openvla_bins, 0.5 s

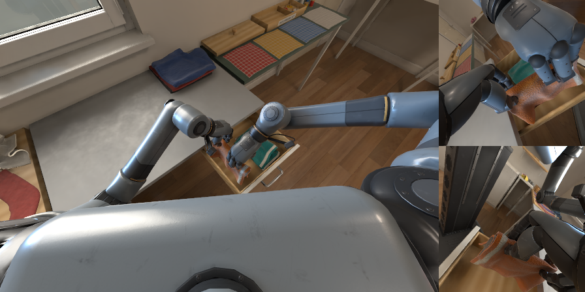R 73 72 553, -11 52 85, -79 47 -39, 5, tips 15 29 124, 24 50 125, 6 51 125, -13 49 122. L 8 -14 594, -5 48 88, -79 51 -32, 6, tips 18 -39 122, 25 -62 125, 6 -61 125, -13 -56 121. Base. Head -5 64. Camera 1356, 0 -44 -90

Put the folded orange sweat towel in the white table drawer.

115 143 137 120 119 132 0 128 128 128 128 128 128 128 128 128 128 128 128 116 143 137 120 119 133 0 128 128 128 128 128 128 128 128 128 128 128 128 128 128 128 128 128
